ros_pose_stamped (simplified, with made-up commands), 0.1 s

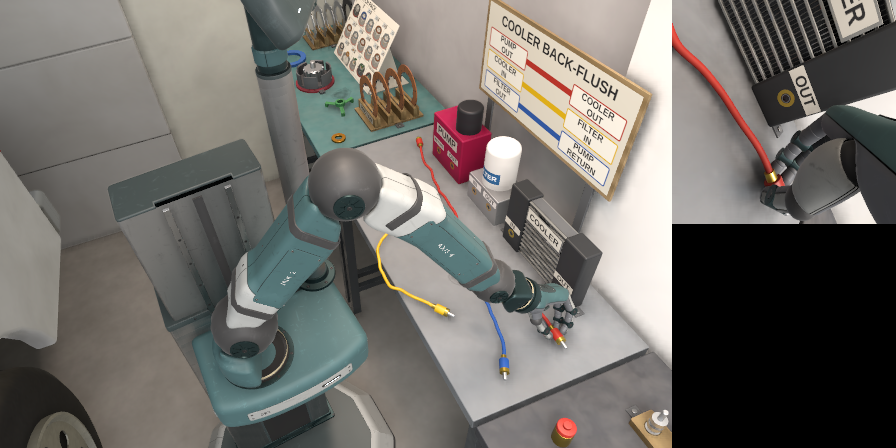R 255 548 789, 36 12 -92, -8 99 10, 12, tips 15 30 124, 21 57 125, 4 57 125. Base. Camera 609 -14 1696, -66 25 -71, 44 89 -10
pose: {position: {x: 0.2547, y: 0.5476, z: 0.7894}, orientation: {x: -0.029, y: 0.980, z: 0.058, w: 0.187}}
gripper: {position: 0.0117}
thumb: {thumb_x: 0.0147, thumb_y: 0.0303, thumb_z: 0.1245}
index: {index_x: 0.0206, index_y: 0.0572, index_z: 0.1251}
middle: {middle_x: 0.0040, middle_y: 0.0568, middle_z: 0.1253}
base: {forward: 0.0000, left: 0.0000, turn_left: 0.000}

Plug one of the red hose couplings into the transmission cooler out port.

pose: {position: {x: 0.2534, y: 0.5439, z: 0.8032}, orientation: {x: -0.029, y: 0.980, z: 0.058, w: 0.187}}
gripper: {position: 0.0001}
thumb: {thumb_x: 0.0156, thumb_y: 0.0383, thumb_z: 0.1225}
index: {index_x: 0.0206, index_y: 0.0509, index_z: 0.1230}
middle: {middle_x: 0.0040, middle_y: 0.0528, middle_z: 0.1243}
base: {forward: 0.0001, left: 0.0000, turn_left: 0.000}
